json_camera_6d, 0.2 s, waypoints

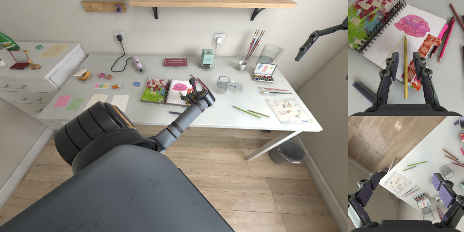R 404 -131 340, 0 58 81, -67 -60 43, 106. L 72 -122 770, -31 -19 93, 91 -33 24, 32. Camera 608, 0 -58 -81
{"right": {"position": [0.404, -0.131, 0.340], "rotation": [-0.740, 0.547, -0.391, -0.673, -0.601, 0.432], "gripper": 0.106}, "left": {"position": [0.072, -0.122, 0.770], "rotation": [-0.263, -0.923, -0.282, 0.912, -0.333, 0.239], "gripper": 0.032}}

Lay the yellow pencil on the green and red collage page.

{"right": {"position": [0.404, -0.131, 0.340], "rotation": [-0.740, 0.548, -0.390, -0.673, -0.602, 0.431], "gripper": 0.106}, "left": {"position": [0.071, -0.120, 0.777], "rotation": [-0.263, -0.922, -0.282, 0.912, -0.333, 0.238], "gripper": 0.032}}
